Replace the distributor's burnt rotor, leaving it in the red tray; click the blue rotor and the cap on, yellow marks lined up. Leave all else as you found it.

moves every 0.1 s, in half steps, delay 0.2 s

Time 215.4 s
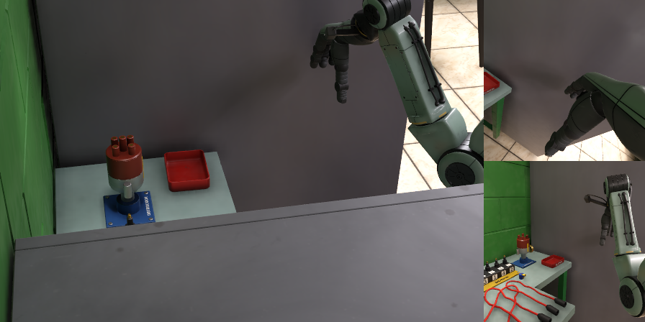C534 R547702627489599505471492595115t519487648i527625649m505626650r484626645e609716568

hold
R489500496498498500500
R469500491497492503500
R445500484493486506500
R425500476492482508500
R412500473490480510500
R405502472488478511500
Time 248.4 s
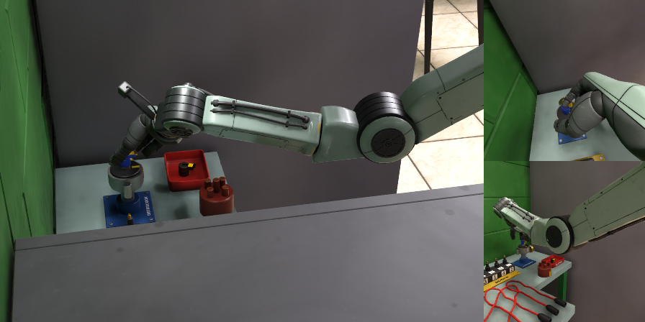C534 R442717577434575506523512597019t519529649i521582650m508553589r486548580e561682544

R498530498i498502500
R497534497i497503500
R497538497i497504500
R497542495i497505501
R497546495i496506501
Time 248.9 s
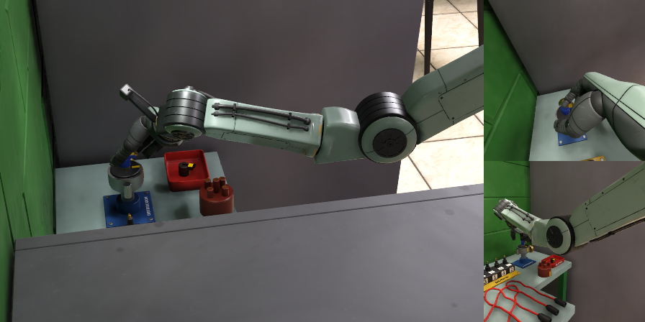C534 R442717578434574507523511597018t519529649i521580649m508553589r486548580e561682544

R497550495i496507502
R497554495
R496558493i495508502
R496564493i495510502
R490510500500500498500i494511502
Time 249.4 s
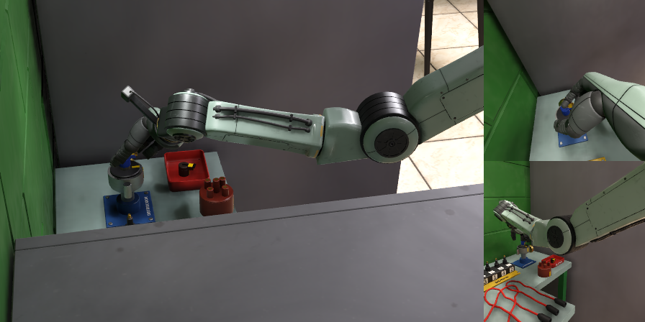C534 R443718578433574508523510597018t519529649i522579649m508553589r486548580e561682544

Ri494512503
Ri495511502
Ri495508501
R501516506
R501516506
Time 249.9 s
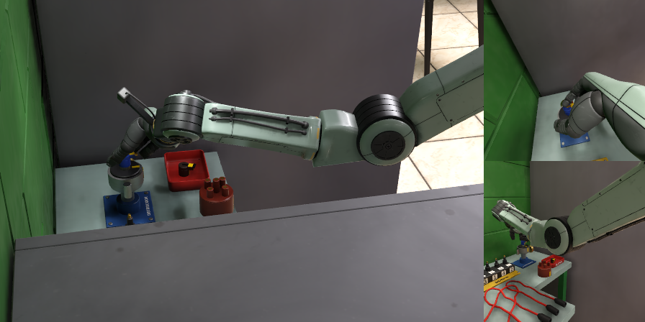C534 R441717577433573509523509597020t519529649i519585651m508553589r486548580e561682543

R501514504
R501502504i495508500
R501482504
R514458499i496505499
R531438491i499496499
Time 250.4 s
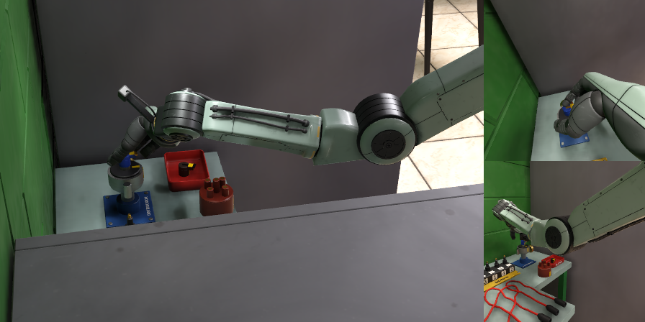C534 R441716578433574508523510597022t519529649i519588652m508553590r486548580e561682544

R544448486i501493499
R544468488
R529486493i501496499
R510498498
hold
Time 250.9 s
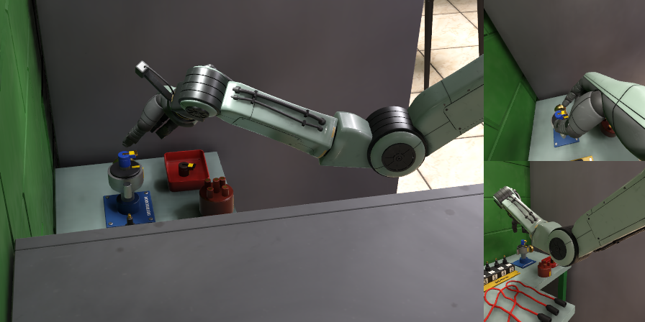C534 R451704576433574508523510597020t519529649i520584650m508553589r486548580e567689543

R500500498
hold
hold
R519510504t500497500i499503500
R543522507502498500500t500493500i499507500
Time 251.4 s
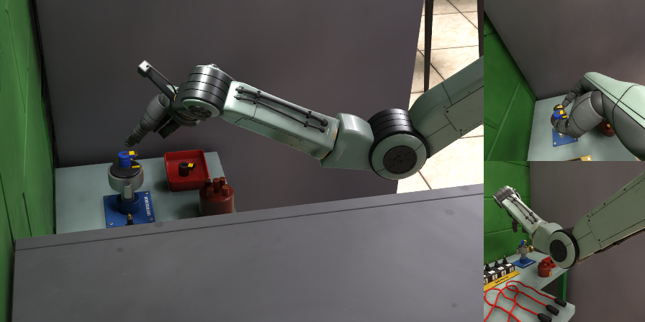C534 R451704575433574508523510597020t519529649i520583650m508553589r486548580e567689543

R568534509504496499500t500490500i499509500
R587542513506496499500t500489500i500511500
R596548515505496497500t500489500i500511500
R596548515505496497500t500489500i500511500
R595548513505496497500t500489500i500511500
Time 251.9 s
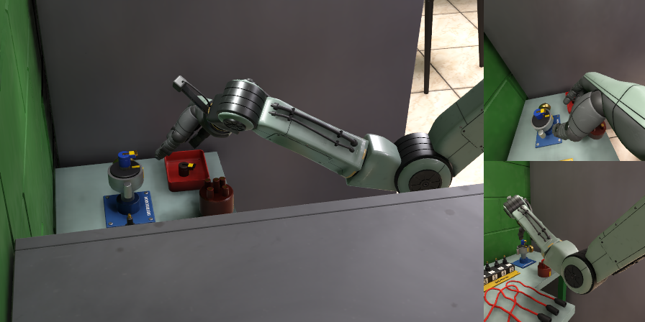C534 R468712578434575508520507598037t519518649i519595650m508553589r486548580e579702544

R596548515505496497500t500489500i500511500
R596548515503496497500t500489500i500511500
R591546514503496497500t500491500i500508500
R574536510503498497500
R553526506503498497500
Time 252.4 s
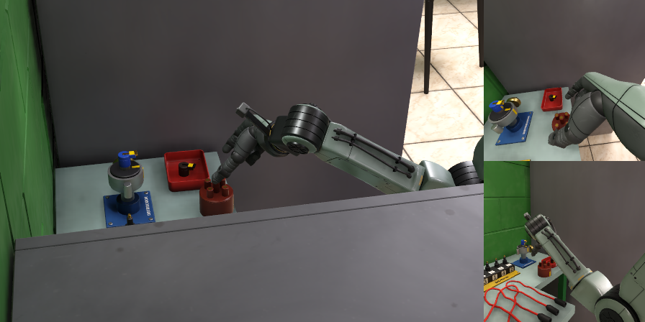C534 R497727582436576509516502599066t519499649i519614650m508553589r486548580e611720546

R528516504
R511508502
hold
hold
hold
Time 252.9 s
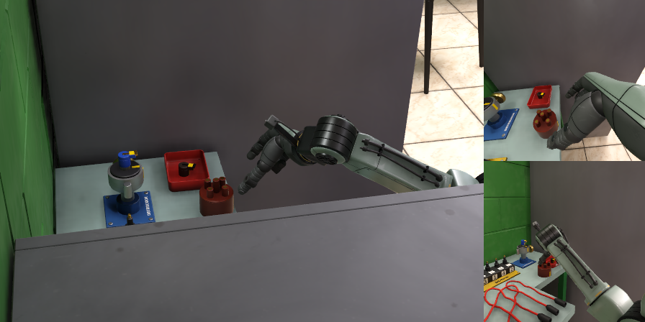C534 R505730583436576509515500599069t519497649i519616650m508553589r486548580e619722546

Ri501500500m500500501
Rt500498500i503503500m499501513
Rt500494500i507507500m498514538
Rt500492499i508508499m499548555
Rt500493499i508506499m501564543
Rm502556520
Rm501531503
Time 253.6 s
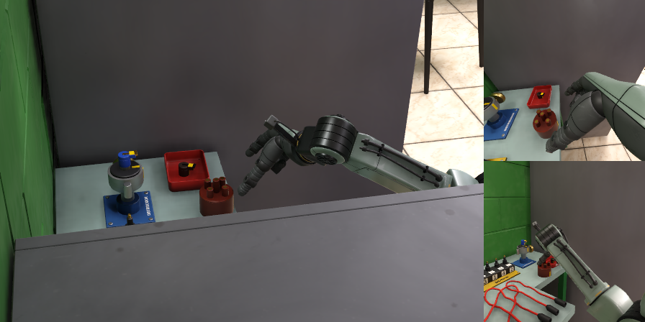C534 R505730583436577509515500599093t519490648i527622650m506581641r486548580e619722546

hold
hold
R498504500t500502501i501500500m501500500
R488516503t500509502i500497501m500496500
R476530503t500512501i500493500m500493500
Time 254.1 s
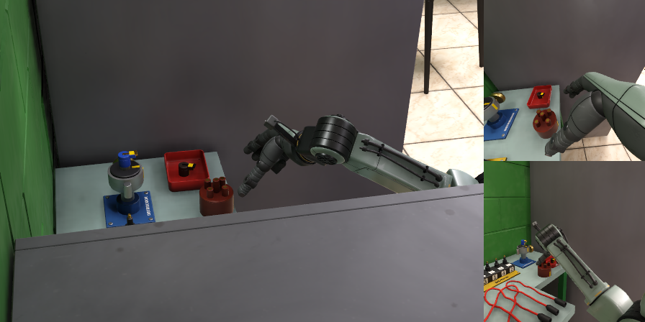C534 R505730583436577509515500599115t519487647i531625649m508625650r486548580e619722546

R463544507t500511501i500491500m500490500
R455552508t500508500i500490499m500489500
R456552506500498500500t500505500i500491500m500489500
R462548505i500495500m500495500
R470538505t500501498i500495500m500495500
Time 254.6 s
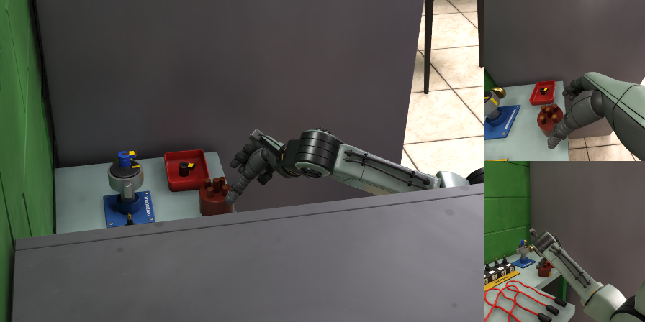C534 R496741584437577509515500599091t519502651i531612650m508613650r486548580e614721546

R476528503i500496500m500496500
R486514501t500504500
R494506501t500505500i500497500m500498500
Rt501520500i499490500m500491499r500501497
Rt500501500i500501500m500499500r501500500
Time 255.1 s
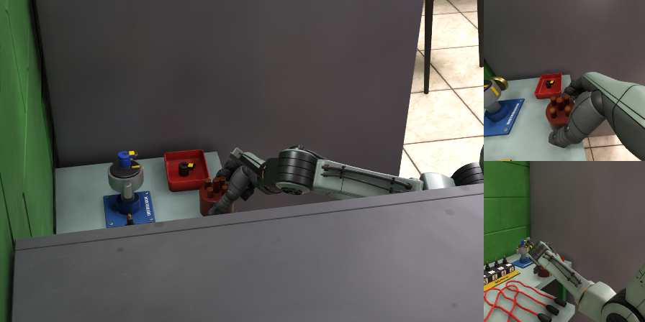C534 R489749585436577509514500599081t519505649i531605650m508605650r486548580e609719547

Ri500503500m500502500r500500501
Rt500492500i501505500
Rt500501500i500498500m500498500
Rt500504500i500496500m500495500
hold
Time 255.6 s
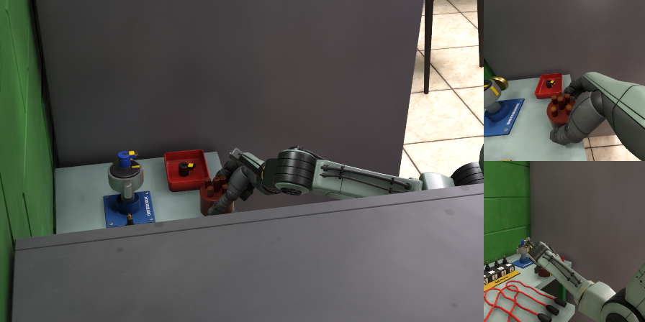C534 R489749585436577509514500599077t519508649i531605650m508604650r486548580e609719547

Rt500504500i500496500m500495500
Rt500504500i500495500m500495500
Rm501500500
Rt500498500i500495500m500501500
Rt501518498i499492499m500491498r500500498
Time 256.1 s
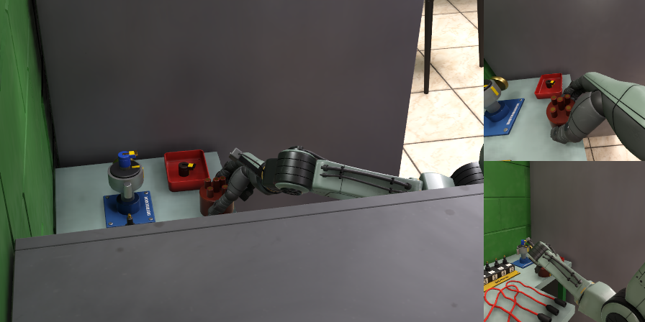C534 R489750585436577509514500599067t519512649i531598650m508598650r486548580e609719547

Rt503539492i499482497m499480495r500500496
Rt505555484i498474495m499474493
R500496500r500500496
R500480500t505555482i498471494m499472492r500500497
R500460500r500500497
